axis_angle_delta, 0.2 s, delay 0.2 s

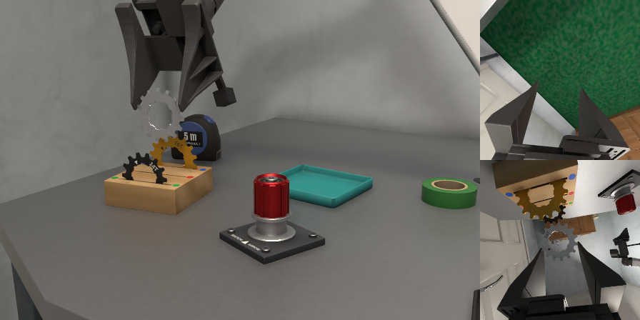R 498 -411 121, 46 73 -50, -84 55 2, 61. L 398 294 108, 0 1 -100, 1 100 1, 75. Camera 517 270 232, -16 -95 -26, -99 17 -2

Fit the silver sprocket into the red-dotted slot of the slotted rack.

right position: 0.2 0.0 -0.8; rotation: -0.05 -0.99 0.13 0.8; gripper: 5.1
left position: 0.0 0.0 0.0
